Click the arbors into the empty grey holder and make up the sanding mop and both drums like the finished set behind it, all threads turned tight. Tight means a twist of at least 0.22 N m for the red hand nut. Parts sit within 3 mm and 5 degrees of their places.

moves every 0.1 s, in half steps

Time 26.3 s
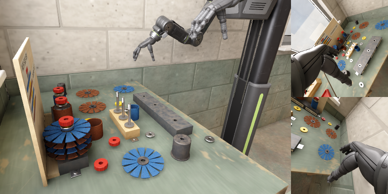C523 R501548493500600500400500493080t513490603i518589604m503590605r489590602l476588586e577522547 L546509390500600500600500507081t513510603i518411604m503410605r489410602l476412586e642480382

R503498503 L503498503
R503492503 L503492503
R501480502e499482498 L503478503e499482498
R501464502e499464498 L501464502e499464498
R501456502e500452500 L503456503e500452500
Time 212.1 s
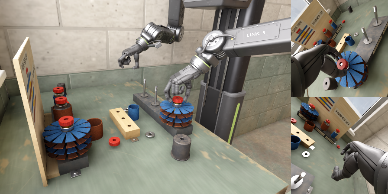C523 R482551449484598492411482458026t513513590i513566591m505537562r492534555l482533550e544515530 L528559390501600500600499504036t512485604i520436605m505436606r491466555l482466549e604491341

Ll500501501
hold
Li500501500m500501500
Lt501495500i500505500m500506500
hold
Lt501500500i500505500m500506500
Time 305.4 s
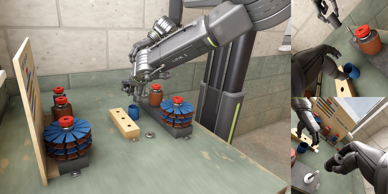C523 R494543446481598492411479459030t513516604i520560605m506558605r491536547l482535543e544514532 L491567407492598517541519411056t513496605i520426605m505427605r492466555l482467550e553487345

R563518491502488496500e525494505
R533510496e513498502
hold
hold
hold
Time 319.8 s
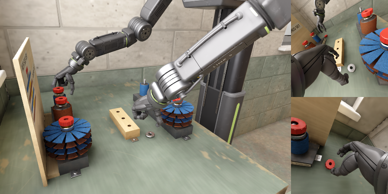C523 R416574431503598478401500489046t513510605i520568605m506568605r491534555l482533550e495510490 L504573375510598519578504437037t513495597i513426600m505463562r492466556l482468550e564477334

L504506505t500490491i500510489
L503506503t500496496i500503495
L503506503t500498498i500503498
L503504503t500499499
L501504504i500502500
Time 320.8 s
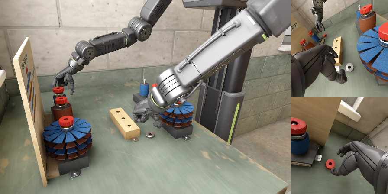C523 R416574431503598478401500489046t513510605i520568605m506568605r491534555l482533550e495510490 L504576375510598519578504437026t513487590i513434592m505463562r492466556l482468550e564479335

L503506503
L501506504
L502510506
L504520507
L508534512
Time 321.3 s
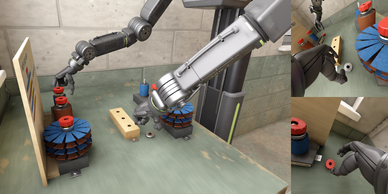C523 R416574431503598478401500489046t513510605i520568605m506568605r491534555l482533550e495510490 L505578376510598519578504437026t513487590i513434592m505463562r492466556l482468550e564482336

L512548514
L510550515
L509544513
L505532509
L505522506
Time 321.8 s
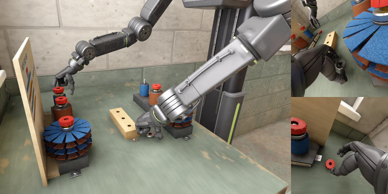C523 R416574431503598478401500489046t513510605i520568605m506568605r491534555l482533550e495510490 L506589378510598519578504437026t513487590i513434592m505463562r492467555l482468550e565490342

L502514506
L501508504
Lt501500500
hold
Lr500499501
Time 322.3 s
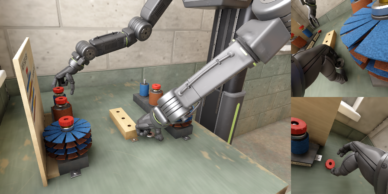C523 R416574431503598478401500489046t513510605i520568605m506568605r491534555l482533550e494510489 L507590378510598518578503437026t514487590i513434592m505463562r492467555l482468550e564491343

Lt501500501
Lt500496501i501505500
hold
Lt500496500i501505500
Li501505500
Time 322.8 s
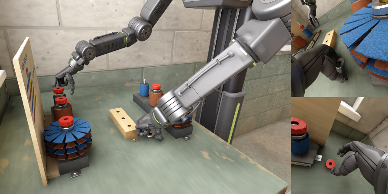C523 R416574431503598478401500489046t513510605i520568605m506568605r491534555l482533550e494510489 L507590378510598518578503437021t514485590i514439592m505463562r492466556l482468550e564491343

Li500505500
Lt499497501i500505500
Lt500496501i500503500
Lt499499500i500502499r500500499
Lt500497500i501504498m500500498r500500498l500499499
Lt499495499i501507497m500500497r500500497l501500498
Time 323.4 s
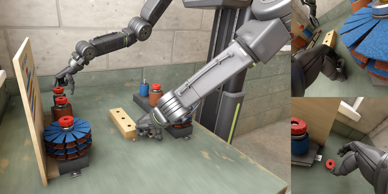C523 R416574431503598478401500489046t513510605i520568605m506568605r491534555l482533550e494510489 L506590378511598518578503437017t514483590i514443592m505463561r492466554l482467549e564492343

L501494504l501500498
L501480504t499494499i501509497m500500497r500500498l501500498
L500458506500502500500r500500498l500500498
L501434510500508500500t500494498m500500497r500500498l500500498
L498414523500514500500e477428464
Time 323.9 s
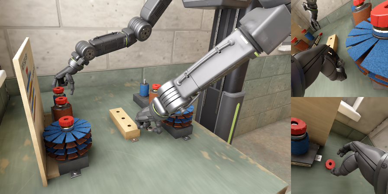C523 R416574431503598478401500489046t513510605i520568605m506568605r491534555l482533550e494510490 L506582380511598518576504435016t514482591i514443592m505463557r492466551l482467546e564487339

L498400541500520500500m500500497r500500498l500500498e464416467
L496400564500522500500e449414477
L495408583502524499500e430418494
L493422600502524499500m500499498r500499498l500499499e414428513
L492436611500524497500e401436532
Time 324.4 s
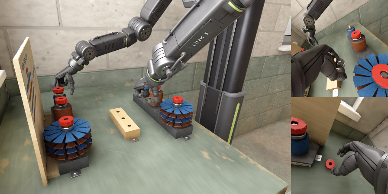C523 R416574431503598478401500489046t513510605i520568605m506568605r491534555l482533550e494510490 L505563396513598516564504423016t514481591i514443592m505463554r492466549l482467544e552468335

L493446619499524498500e394442548
L493454621500524500500e391450566
L493464624500524500500i502508497r499499499l500499499e396458578
L493474627500524500500
L493486627500524500500
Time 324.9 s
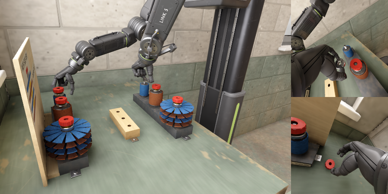C523 R416574432503598478401500489046t513510605i520568605m506568605r491534555l482533550e495510489 L503555420516598513551503414016t514481591i515443592m505462553r492465547l482465543e528456350

L494498626500524500500
L495510615500520500500
L497518595501518502500
L499516564501512502500
L502508533
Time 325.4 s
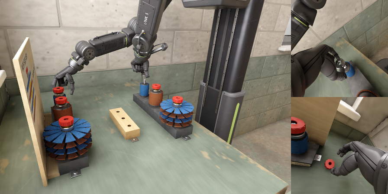C523 R416574432503598478401500489046t513510605i520568605m506568605r491534555l482533550e495510489 L502557444518598510536503407016t514481591i515443592m505462553r491465547l482465543e516459370

hold
hold
hold
hold
Lt501495497i500508497r500499500
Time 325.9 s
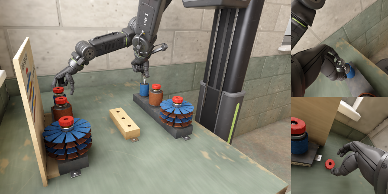C523 R416574432503598478401500489046t513510605i520568605m506568605r491534555l482533550e495510489 L502557444518598511536503407016t514481591i515443592m505462553r491465547l482465543e515460371

hold
L502500499
hold
hold
hold
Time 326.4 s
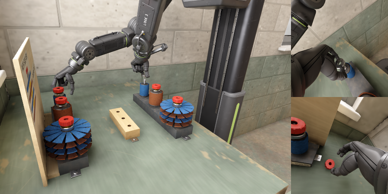C523 R416574432503598478401500489046t513510605i520568605m506568605r491534555l482533550e495510489 L502557444518598511536503407016t515481591i514442592m505462553r491464547l482465543e515460371

R505508496 L504502499
R505520493 L504508499
R505534490 L504514499
R504540489 L504514499
R504538489 L503514500
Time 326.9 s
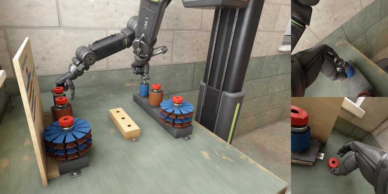C523 R416580430503598478401501489046t513510605i520568605m506568605r491534555l482533550e494509485 L502559444518598511536503407016t515481591i514442592m505462553r491464547l482465543e516462371

R504530492 L502516499
R505520496 L503520500
R504514499 L503524500
L503522500498500501500
L503520500
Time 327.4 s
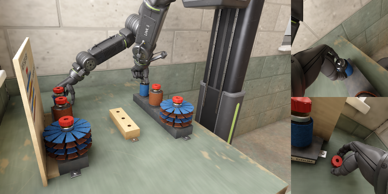C523 R416585429503598478401500489046t513510605i520568605m506568605r491534555l482533550e492507480 L502564444518598510536503407016t515481591i514442592m505462553r491464547l482465543e517467371

hold
hold
hold
hold
Rt500505500i500495500m500495500 Lt500498499i501504499
Lt500501500i500501500
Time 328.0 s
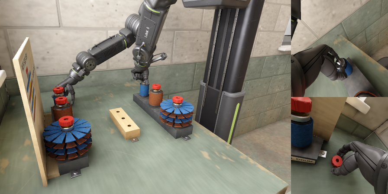C523 R416585429503598478401500489042t513512605i520566605m506566605r491534555l482533550e492507480 L502566444518598510536503407016t515481591i514442593m505462553r491464547l482465543e518468371

Rt500505500i500495500m500495500 Li500499500
Rt500504500i500495500m500495500 Lt500502500i500499500
Rt500504500i500495500m500495500 Lt500502500i500498500
Rt500504500i500495500m500495500 Lt500503500i500498500
Rt500504500i500495500m500495500 Lt498506500i499493499m500501503r500502502l500500502
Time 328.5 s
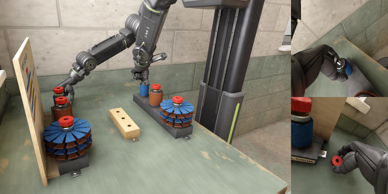C523 R416585429503598478401500489030t513517605i520559606m506559605r491534555l482533550e492507480 L502566444518598510536503407021t515485591i514439593m505462553r491464547l482465543e518468371

Rt500500499i500499500m500495500 Lt498504500i499494499m500501506r500502503l500501503
Rt500505499i499498499m500499499 Lm500501506r500502506l500502505
Rt501511498i499496499m500498499r500500498l501500498 L503500500i500499499m500500505
Rt501517496i499493498m499495497 Lt500499500m500500504l500500502
Rr500500497 Lr500500502l501500501
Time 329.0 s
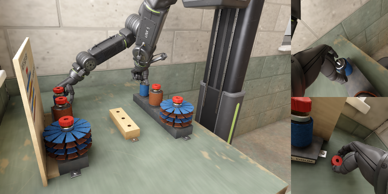C523 R416585429503598478401500489027t513519604i520559605m505558605r491534554l482533548e492507480 L502566444518598510536503407026t513488591i513434591m505464561r492466553l481467548e518469371

R503490500t501515497i499491498m500493498l501500498 L503492500r500500502l501500501
R503476500m500493498r500500498 L503478500
R508454501r500500498l500500498 L505460493504500502500l500500501
R517430504r500500498l500500498 L508442485508498504500l500500501
R538414507500498500500 L512436468515496505500
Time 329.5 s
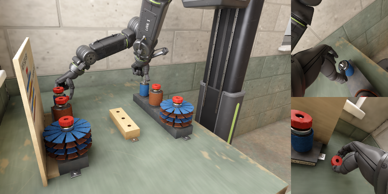C523 R417577429503598478401500489027t513518604i520558605m505557605r492534551l482533546e495510486 L502558442516598513537506407025t513487591i513434591m505464562r492466555l482467550e517464368

R566408512500496500500r500500498l500500498 L517444452522496507500e574518392
R594416515 L519460442525490511500e600546383
R615432518500494500500 L519476442523480515500e599544400
R625446520r500501498l500501499 L518486448519472516500
R626454524499494498500e568520568 L516492455516468515500
